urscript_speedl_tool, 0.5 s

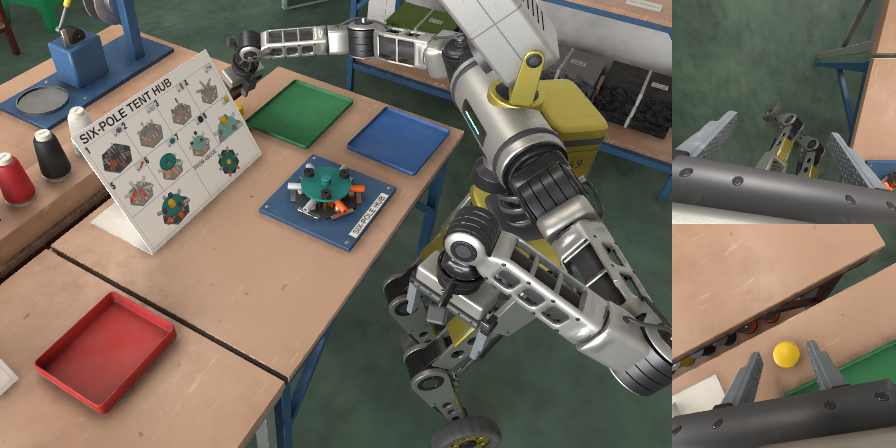R -248 939 1417, -29 91 29, 71 0 71, 54. L 197 757 525, 0 100 0, -73 0 68, 110. Base. Camera 997, 3 71 70, 100 -4 0

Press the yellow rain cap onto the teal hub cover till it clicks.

speedl(in_tool([-0.018, 0.001, 0.042, 0.00, 0.00, 0.00]), a=5) # right
rq_move(129) # right
speedl(in_tool([0.000, 0.000, 0.000, 0.00, 0.00, 0.00]), a=5) # left
rq_move(0) # left
set_base([0.000, 0.000, 0.000])
